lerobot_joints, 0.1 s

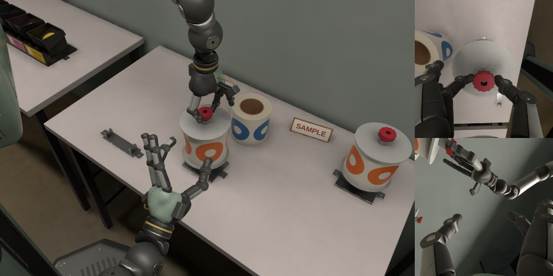R joints -36 26 -8 111 -11 48 -28, 388 -153 1110, 70 57 42, -66 31 68, 84, tips 0 -51 145, 23 99 133, 0 50 147, -23 102 129. L joints 108 4 -132 94 -47 15 -159, 513 18 1035, 0 -2 -100, -93 -36 1, 34, tips 0 27 145, 23 -79 145, 0 -24 146, -23 -87 141. Torso joints 916. Base. Camera 216 -582 1682, 30 59 -75, 90 -45 0
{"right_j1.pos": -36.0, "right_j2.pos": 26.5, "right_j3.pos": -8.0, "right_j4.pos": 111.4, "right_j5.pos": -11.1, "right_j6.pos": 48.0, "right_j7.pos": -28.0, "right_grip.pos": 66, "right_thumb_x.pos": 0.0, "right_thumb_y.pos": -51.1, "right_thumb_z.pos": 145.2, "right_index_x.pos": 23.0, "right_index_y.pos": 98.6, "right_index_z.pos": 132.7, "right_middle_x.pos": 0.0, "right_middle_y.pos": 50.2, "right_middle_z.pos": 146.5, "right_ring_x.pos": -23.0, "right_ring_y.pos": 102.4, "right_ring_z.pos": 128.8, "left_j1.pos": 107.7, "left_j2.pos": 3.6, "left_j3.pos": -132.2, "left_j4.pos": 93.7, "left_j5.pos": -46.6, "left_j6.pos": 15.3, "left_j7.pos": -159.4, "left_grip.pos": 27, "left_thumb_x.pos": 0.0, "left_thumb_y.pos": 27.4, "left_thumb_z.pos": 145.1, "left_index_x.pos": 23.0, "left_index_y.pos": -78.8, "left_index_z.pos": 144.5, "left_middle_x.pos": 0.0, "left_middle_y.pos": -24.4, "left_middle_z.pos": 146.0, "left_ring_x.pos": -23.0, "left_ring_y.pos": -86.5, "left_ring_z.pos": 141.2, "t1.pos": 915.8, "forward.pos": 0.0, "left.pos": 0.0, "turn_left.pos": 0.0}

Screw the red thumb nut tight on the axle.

{"right_j1.pos": -36.0, "right_j2.pos": 26.5, "right_j3.pos": -8.0, "right_j4.pos": 111.4, "right_j5.pos": -11.1, "right_j6.pos": 48.0, "right_j7.pos": -28.0, "right_grip.pos": 67, "right_thumb_x.pos": 0.0, "right_thumb_y.pos": -51.4, "right_thumb_z.pos": 145.2, "right_index_x.pos": 23.0, "right_index_y.pos": 101.7, "right_index_z.pos": 129.6, "right_middle_x.pos": 0.0, "right_middle_y.pos": 50.5, "right_middle_z.pos": 146.5, "right_ring_x.pos": -23.0, "right_ring_y.pos": 101.9, "right_ring_z.pos": 129.0, "left_j1.pos": 107.6, "left_j2.pos": 3.7, "left_j3.pos": -132.0, "left_j4.pos": 93.8, "left_j5.pos": -46.9, "left_j6.pos": 15.2, "left_j7.pos": -158.6, "left_grip.pos": 16, "left_thumb_x.pos": 0.0, "left_thumb_y.pos": 26.5, "left_thumb_z.pos": 144.6, "left_index_x.pos": 23.0, "left_index_y.pos": -77.5, "left_index_z.pos": 144.7, "left_middle_x.pos": 0.0, "left_middle_y.pos": -23.9, "left_middle_z.pos": 146.0, "left_ring_x.pos": -23.0, "left_ring_y.pos": -86.1, "left_ring_z.pos": 141.8, "t1.pos": 915.7, "forward.pos": 0.0, "left.pos": 0.1, "turn_left.pos": 0.0}
